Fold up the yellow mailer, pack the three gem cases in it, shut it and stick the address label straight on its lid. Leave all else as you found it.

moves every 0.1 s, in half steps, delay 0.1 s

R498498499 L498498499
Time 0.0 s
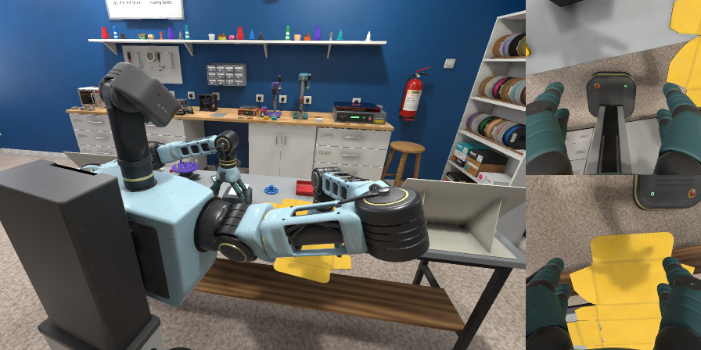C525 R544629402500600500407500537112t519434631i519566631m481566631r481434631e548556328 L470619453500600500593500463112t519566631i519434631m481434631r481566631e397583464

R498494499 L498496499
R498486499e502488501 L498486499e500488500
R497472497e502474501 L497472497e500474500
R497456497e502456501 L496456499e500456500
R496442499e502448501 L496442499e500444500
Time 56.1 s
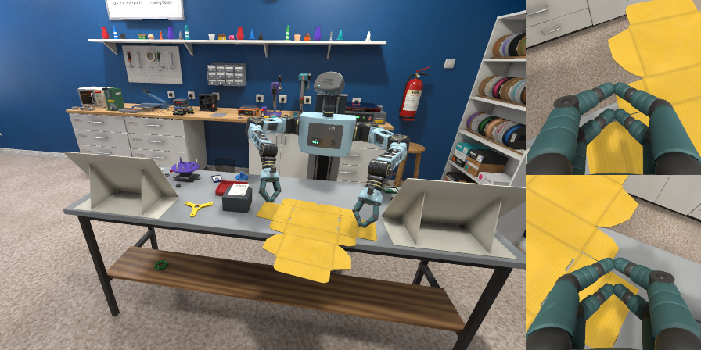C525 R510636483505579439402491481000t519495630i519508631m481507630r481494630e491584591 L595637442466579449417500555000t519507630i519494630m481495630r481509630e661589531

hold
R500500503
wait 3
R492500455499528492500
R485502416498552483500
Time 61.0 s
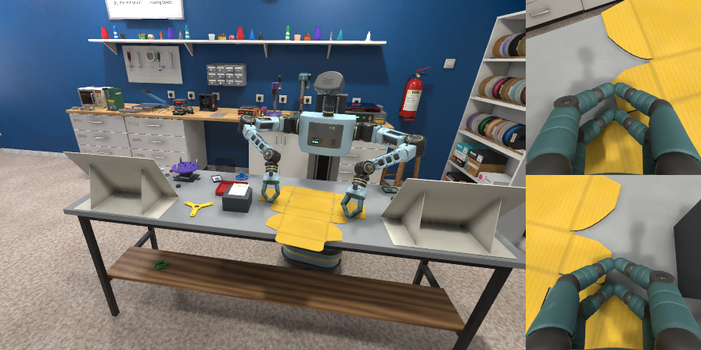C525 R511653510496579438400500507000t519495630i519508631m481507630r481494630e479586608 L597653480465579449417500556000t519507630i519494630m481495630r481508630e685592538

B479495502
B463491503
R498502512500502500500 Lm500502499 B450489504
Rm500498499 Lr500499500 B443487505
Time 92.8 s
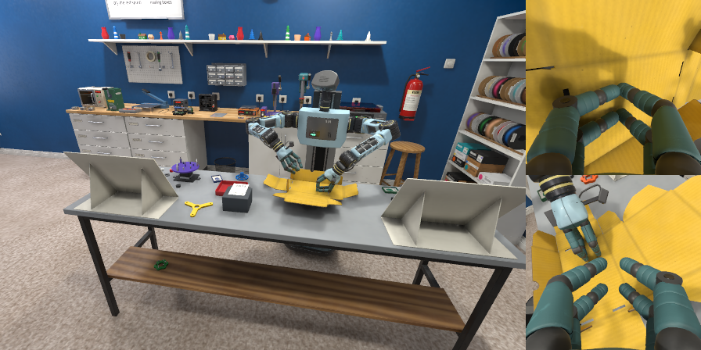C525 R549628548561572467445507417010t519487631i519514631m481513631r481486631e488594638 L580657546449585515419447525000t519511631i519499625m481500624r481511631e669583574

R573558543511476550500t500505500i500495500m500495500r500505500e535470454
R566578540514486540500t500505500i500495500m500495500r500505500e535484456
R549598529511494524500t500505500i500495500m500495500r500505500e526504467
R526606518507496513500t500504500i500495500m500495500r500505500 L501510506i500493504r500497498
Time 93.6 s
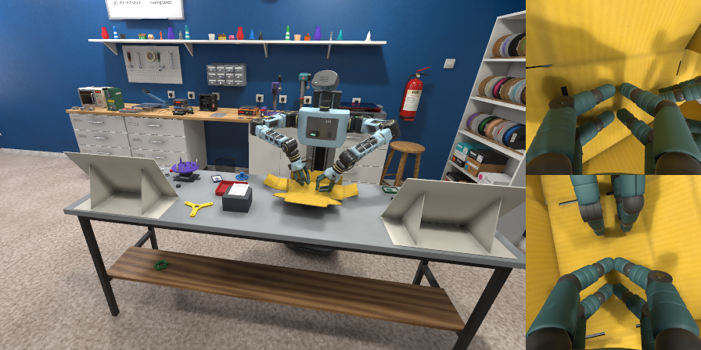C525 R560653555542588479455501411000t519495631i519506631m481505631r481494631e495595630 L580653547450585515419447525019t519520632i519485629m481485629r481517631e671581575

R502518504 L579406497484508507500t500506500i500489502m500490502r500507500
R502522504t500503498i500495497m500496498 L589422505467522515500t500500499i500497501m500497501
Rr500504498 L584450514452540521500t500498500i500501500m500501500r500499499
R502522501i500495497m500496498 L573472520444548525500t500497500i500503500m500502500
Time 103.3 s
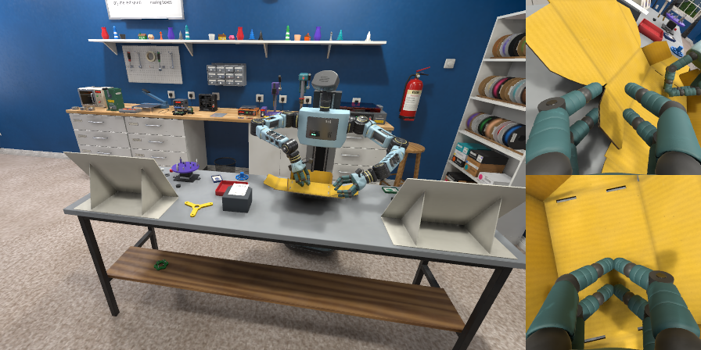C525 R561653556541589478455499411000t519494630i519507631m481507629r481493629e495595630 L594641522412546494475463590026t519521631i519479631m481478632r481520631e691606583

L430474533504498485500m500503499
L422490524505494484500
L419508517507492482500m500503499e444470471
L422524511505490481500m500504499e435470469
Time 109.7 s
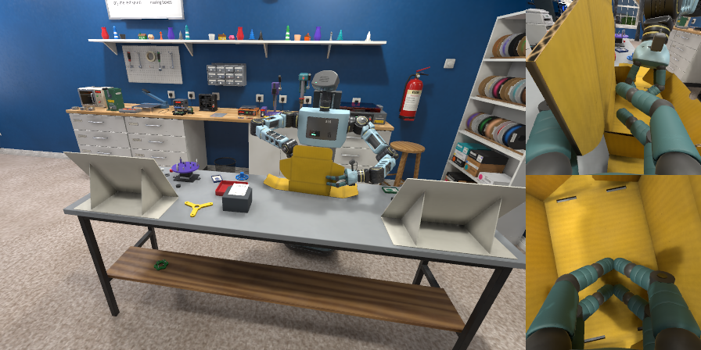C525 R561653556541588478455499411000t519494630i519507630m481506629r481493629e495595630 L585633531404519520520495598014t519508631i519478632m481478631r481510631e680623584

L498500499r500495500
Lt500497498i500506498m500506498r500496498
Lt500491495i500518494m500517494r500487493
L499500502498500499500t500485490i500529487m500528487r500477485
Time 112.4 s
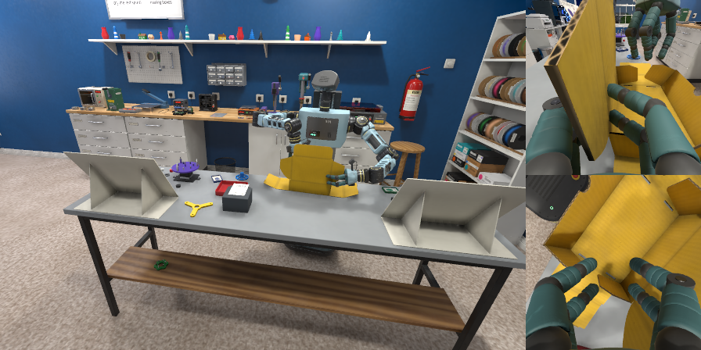C525 R549629561516599495554487417037t519474631i519527631m481527631r481473631e498581627 L585634532404519520520499598000t519499627i519486629m481487629r481500628e681624585

R468492508490402528500
R470492509490402528500e500488503
R468492511490406528500e497484507
R478494508494432521500 Le500494497
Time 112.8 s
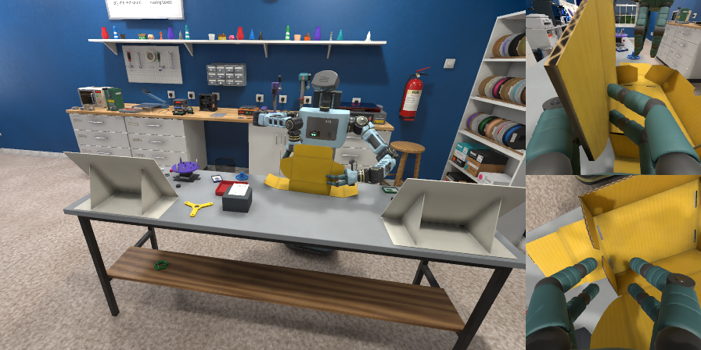C525 R543628562503600495591496459037t519474631i519527631m481526631r481473631e498580628 L585634532404519520520499598000t519499627i519486629m481487629r481500628e681623585

hold
hold
hold
hold
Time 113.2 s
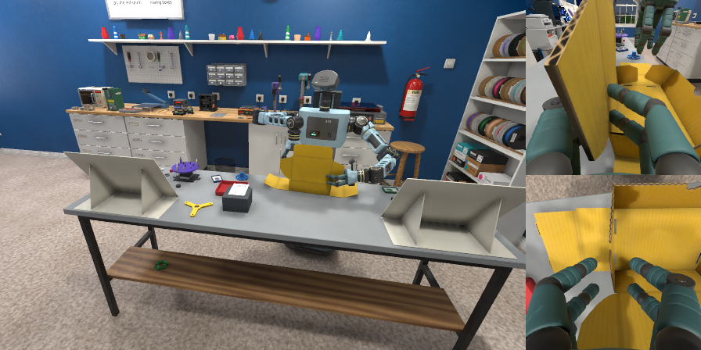C525 R542627562498600494597500474037t519474631i519527631m481526631r481473631e498579628 L585634532404519520520499598000t519499627i519486629m481487629r481500628e681623584

hold
hold
R500500503
R499500504 Lt500487492
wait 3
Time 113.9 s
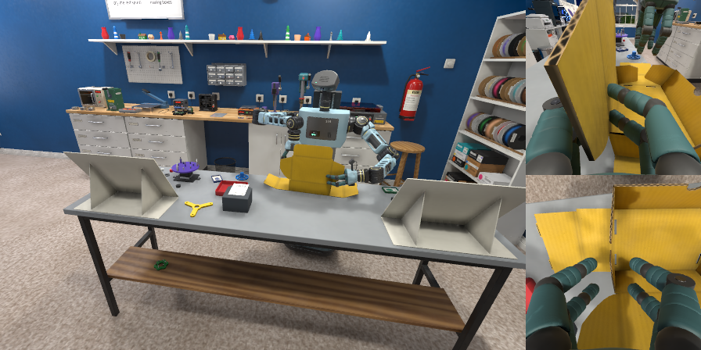C525 R542628563498600494597500474037t519474631i519527631m481526631r481473631e498579628 L585634532404519520520499598000t519499628i519486629m481487629r481500628e681623584

R500522503503500500500t500505500i500496500m500495500r500505500 L500506503
R502546504 L502510504
R501566506507498498500i500496500r500505500 L502510507
R501570506507498498500t500502499i500497499m500497499r500504499 L502510510
R501572506507500498500t500507498i500489497m500489497r500511497 L504510514
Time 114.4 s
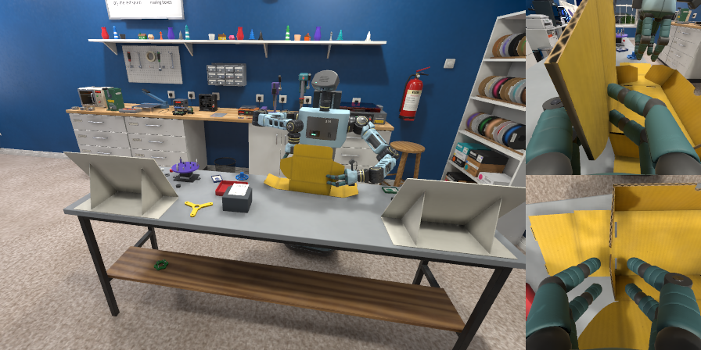C525 R542635563499600496597500474028t519478631i519523631m481522631r481478631e498583628 L585634532404519520520500598000t519499628i519486629m481487629r481500627e681623585

R501568506507500498500t500502499i500498499m500497499r500503499 L503510515
R502550504t500505499i500493499m500492498r500508498 L503510513
Rt500497502i500504502m500505502r500495502
Ri500503502
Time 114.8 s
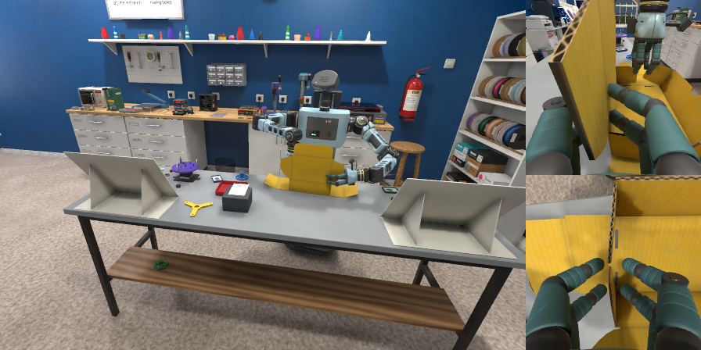C525 R542645564500600500597500475018t519483630i519517629m481516629r481485629e498587627 L585633534404519520520500598000t519499628i519486629m481487629r481500627e683623585

Rt500496501
hold
Rm500501500 Lt499487492r500478485
hold
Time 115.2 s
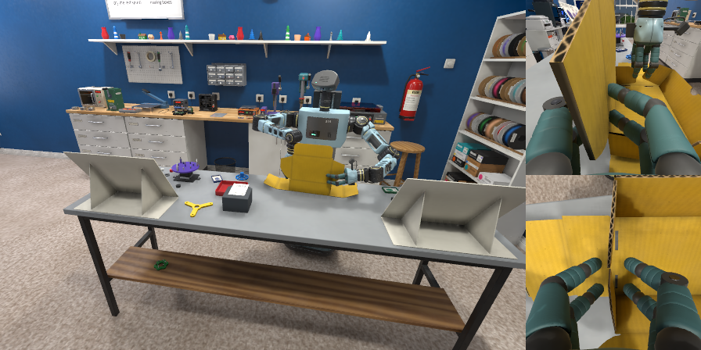C525 R542645564500600500597500475025t519479631i519520631m481521631r481479631e498587627 L585633534404519520520501598000t519499628i519486629m481487629r481500627e683623585

R502502501
Rt500505500i500495500m500495500r500506500
hold
Ri500495500m500495500
Rt500505500i500495500m500495500r500506500
Rt500505500i500495500m500495500r500506500
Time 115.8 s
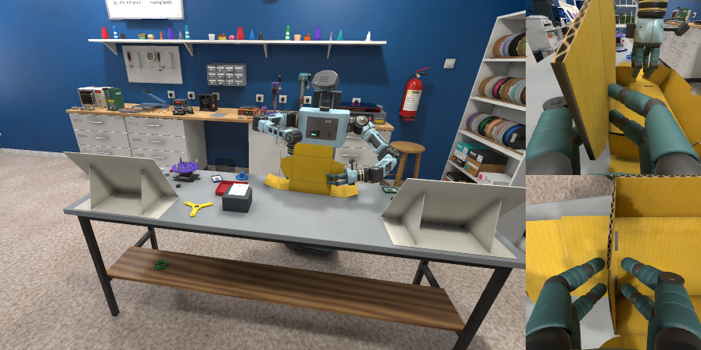C525 R542646564500600500597500474016t519484631i519516631m481516631r481485631e498587627 L585633534404519520520500598000t519499628i519486629m481487629r481500628e683623585

Rt500505500i500495500m500495500r500506500
Rt500505500i500495500m500495500r500506500
Rt500505500i500495500m500495500r500506500
Rt500505500i500495500m500495500r500506500
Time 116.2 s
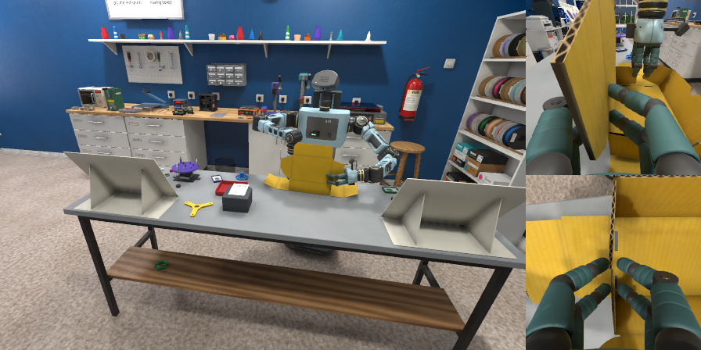C525 R542646564500600500597500475005t519489631i519511631m481511631r481491632e498587627 L585633534404519520520500598000t519499628i519486629m481487629r481500628e683623585

Rt500505500i500495500m500495500
Rt500502499i500497499m500496499r500504498
Rt500505497i500491495m500490495r500510494
Rt500509495i500485492m500485492r500516491
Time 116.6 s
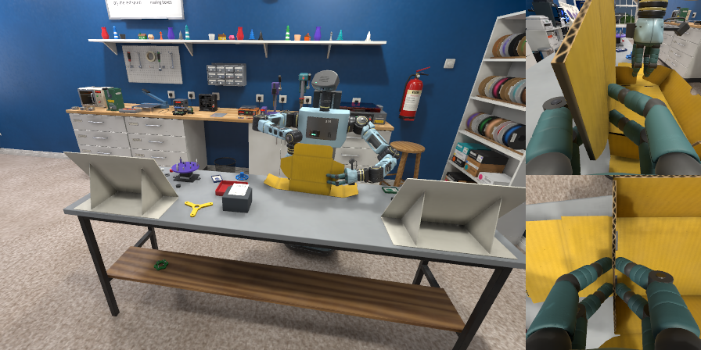C525 R542646564500600500597500475000t519492631i519508631m481509632r481493632e498587627 L585633534404519520520500598000t519499628i519486629m481487629r481500628e683623585

Rt500510495i500484491m500484491r500517490
hold
Ri500486493r500516492
R501498498 Lm501527484
hold
R503498500
hold
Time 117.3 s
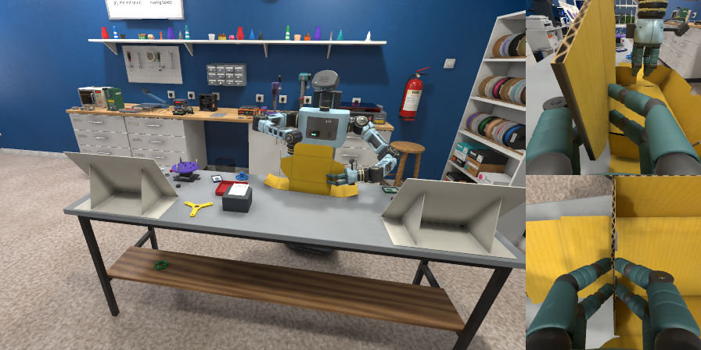C525 R542646564500600500597500475000t519493630i519507630m481508631r481494631e498587627 L585633534404519520520500598000t519499628i519486629m481487629r481500628e683623585

hold
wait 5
R502500501493500502500
R502502501483500505500
R500504503472500509500
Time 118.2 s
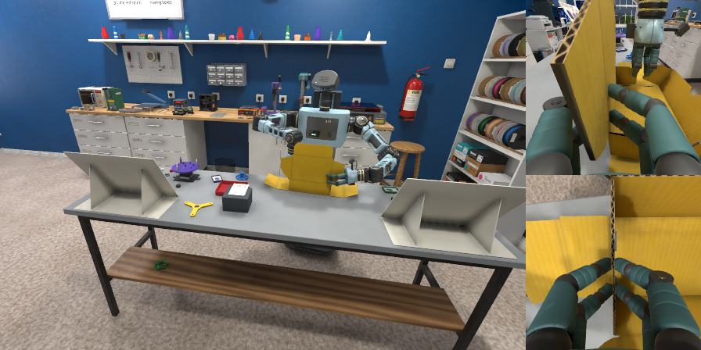C525 R543646564500600498597500474000t519493630i519507630m481508631r481494631e498587627 L585633534404519520520500598000t519499628i519486629m481487629r481500628e683623585

R500506503467500509500e477490525
R502508504464500510500
R502508504464500510500
R499510504464500510500
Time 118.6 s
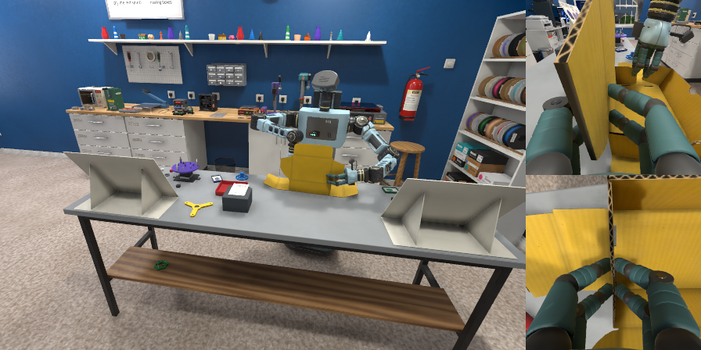C525 R543646564494598480597500474000t518493630i519507630m481508631r481494631e494586631 L585633534404519520520500598000t519499628i519486629m481487629r481500628e683624585

R501510506464500510500
R501512506462500508500
R502512504462500508500
R502512504463500511500
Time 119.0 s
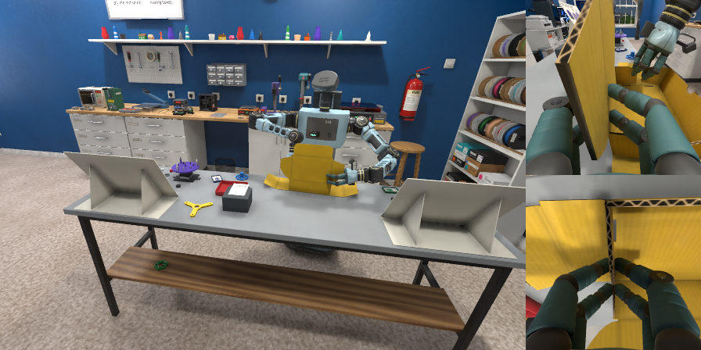C525 R542647564489591460597500474000t518493630i519507630m481508631r481494631e491587635 L585634534404519520520500598000t519499628i519486629m481487629r481500628e683624585

R502512504463500511500
R502512504464500510500
R500512503464500510500
R500510503471500507500
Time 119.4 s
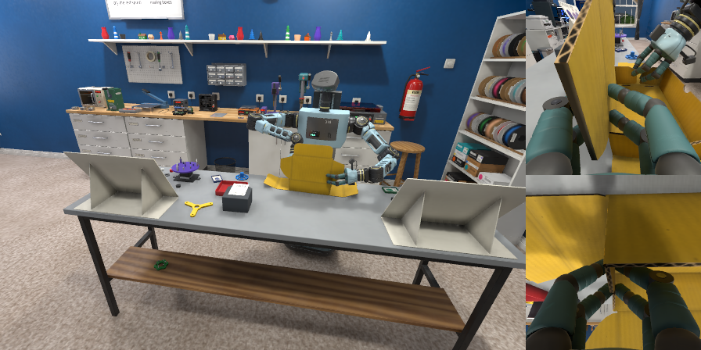C525 R543648563485580442597500474000t518493630i519507630m481508631r481494631e489589637 L585633534404519520521500598000t519499628i519486629m481487629r481500628e683624585

R500508503481500505500
hold
hold
hold
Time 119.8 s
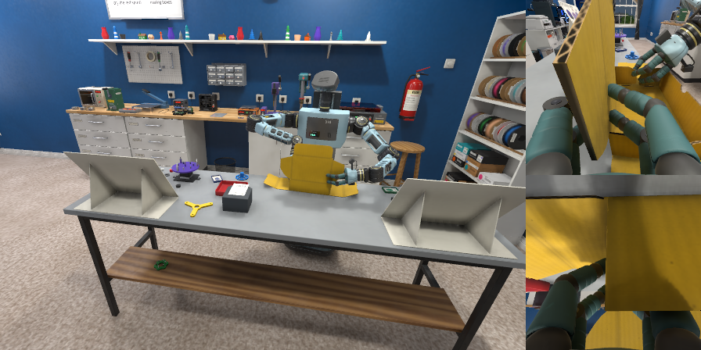C525 R543649563483573434597500474000t519493630i519507630m481508631r481494631e488591638 L585633534404519520521500598000t519499628i519486629m481487629r481500628e683624585

hold
Rt500514493i500478487m500477487r500524486 L498504499t500494497i500515493m500515493r500488493
Rt500517490i500473482m500472482r500530480 L498500496500500500500t500501500i500499500m500499500r500499500
Rt500518490i500472482 Lt500502500i500498500m500498500r500502500
Rm500471481 Lt500504500i500496500m500496500r500504500
R500502500506500499500 Lt500516501i500490500m500488501r500515501
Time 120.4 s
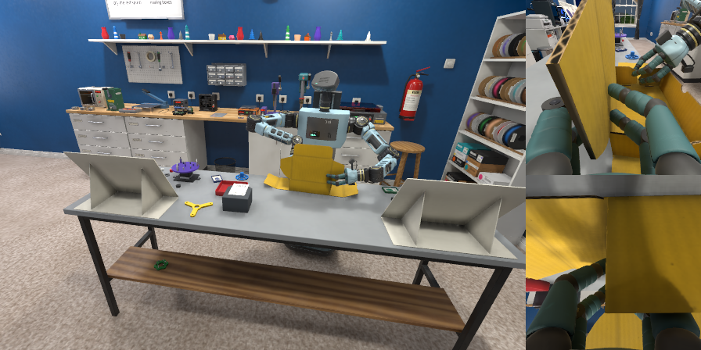C525 R543649563483573434597500474000t519494630i519506630m481507630r481495631e488591638 L585634534404519520521500598001t519501628i519484630m481486629r481503629e682624585

R498502499511500499500 L506498499t500528502i500475501m500475502r500532501
R498502499515500497500 L542490493t500528502i500479501m500479502r500531501
R498504499517500495500 L584482485497500500500t500520502i500488501m500488501r500520501
L615478482490504500500i500499500m500498500e547474512
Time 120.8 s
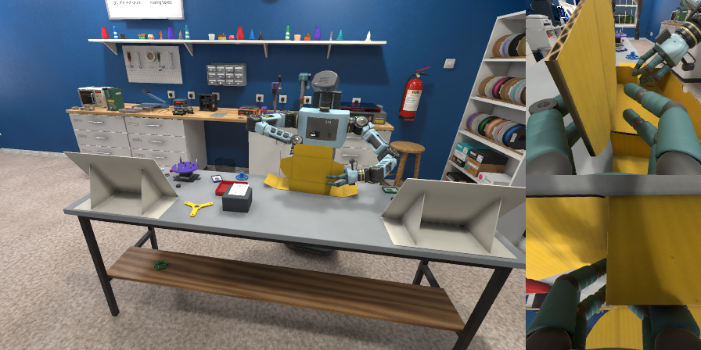C525 R543649563484576438597500475000t519494630i519506630m481507630r481495631e489590637 L588633533404519520520500598048t519528630i519464631m481466631r481530630e685623586

L623480484477512500500i500503500r500502501
R498506499 L605488494456522498500
L583496505440532495500
L561502516427538495500
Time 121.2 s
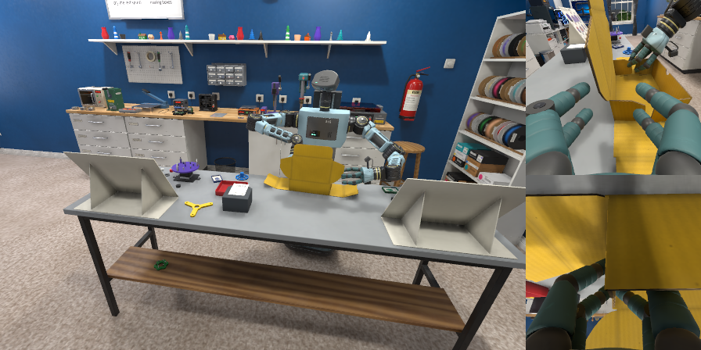C525 R543649563484579440597500475000t518494630i519506630m481507630r481495631e489589637 L607630531405523523527515595052t519534631i519466631m481466631r481534631e691619588

L551506520423540494500
L544508522423540494500
L541508523423540494500
L541508523423540494500e527480508
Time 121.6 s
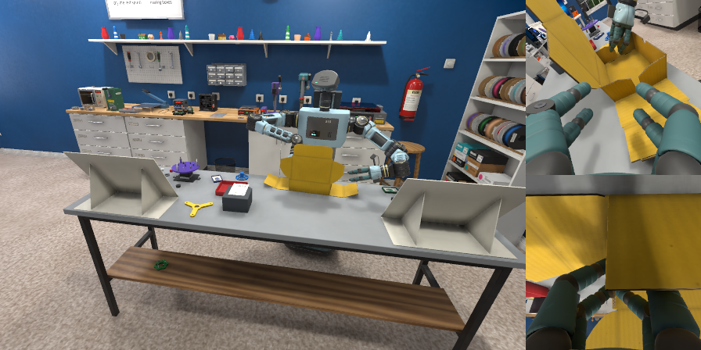C525 R543649563485579440597500475000t518494630i519506630m481507630r481495631e489589637 L616632534412537530546550573052t519534631i519466631m481466631r481534631e694616588

L542506524423540494500
L542508524423540494500
L541510525423540494500
L540518524423540494500
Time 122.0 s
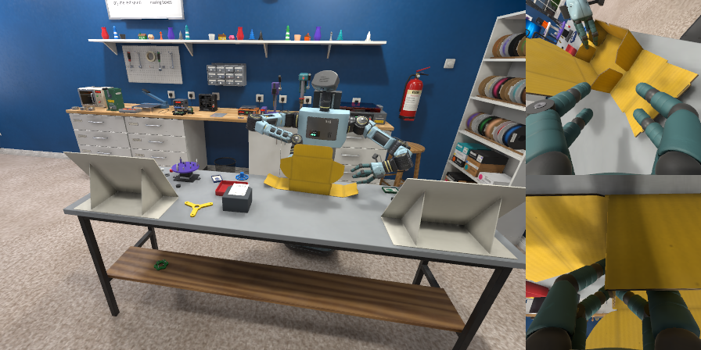C525 R543649563485579440597500475000t518494630i519506630m481507630r481495631e489589637 L623633538420554528560573533052t519534631i519466631m481466631r481534631e700613592

L536530526425538494500
L524562522441530496500
L509588518461522497500
L500578510480512499500
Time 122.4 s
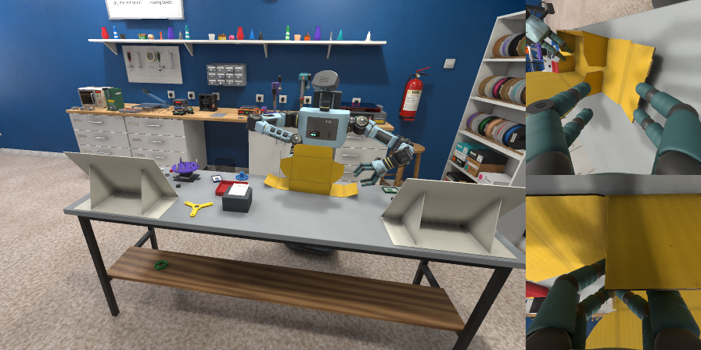C525 R543649563485579440597500475000t518494630i519506630m481507630r481495631e489589637 L628640541427565519565576491052t519534631i519466631m481466631r481534631e706613597

hold
L497516503
hold
hold
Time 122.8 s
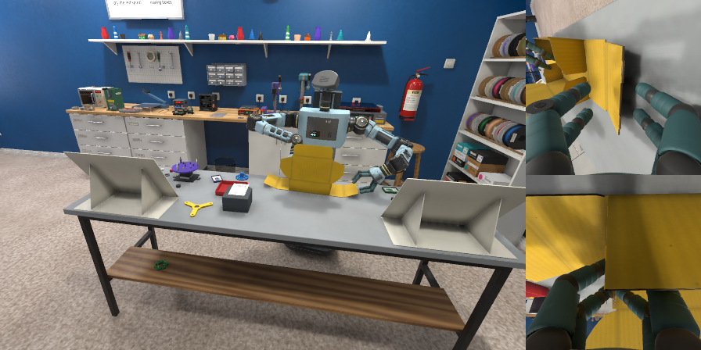C525 R543649563484579440597500475000t518494630i519506630m481507630r481495631e489589637 L628648542427566518564575484052t519534631i519466631m481466631r481534631e706614598

hold
R498508499506500499500t500518490i500470480m500470479r500531478 L490508502
R498510499510500498500t500519489i500470479 L480514502
R497512497513500497500m500469478 L467514506e488506490
R497514497514500496500m500469479 L460508509
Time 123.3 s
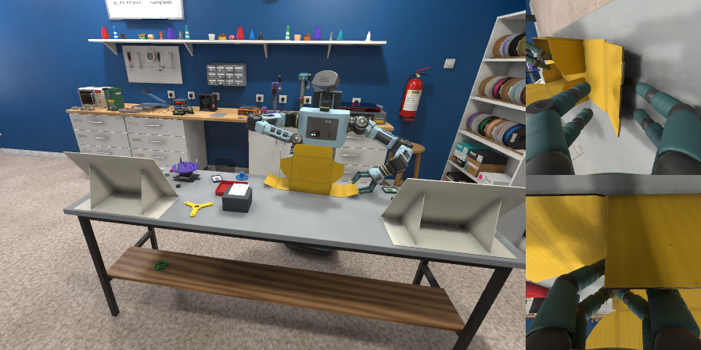C525 R543649563485580442597500475000t518494630i519506630m481507630r481495631e489589637 L627650542428567518565575484052t519534631i519466631m481466631r481534631e705615598

L456502511
L456498511
L461476510
R497514497506500499500 L468454508500500503500
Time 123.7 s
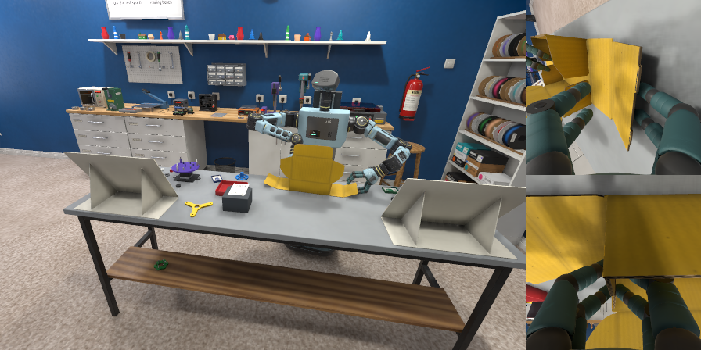C525 R543649563486582444597499475000t518494630i519506630m481507630r481495630e489589637 L620650544428567518565575484052t519534631i519466631m481466631r481534631e703616596

L471436507502500504500
L467432509502500507500
L461436510502500507500
L457442512502500507500
